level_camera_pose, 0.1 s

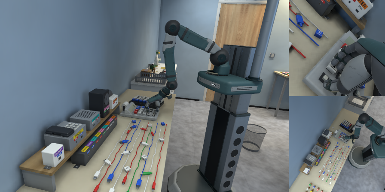R 81 518 1183, -2 100 0, -99 -2 12, 34, tips 15 21 125, 24 70 124, 6 71 124. Base. Camera 1373, 2 32 95, 100 -5 0
R520629546498600500401498512034t500500500i500500500m500500500 B500500500

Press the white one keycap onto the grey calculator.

R521633546500600500401500512037i500503502m500503502
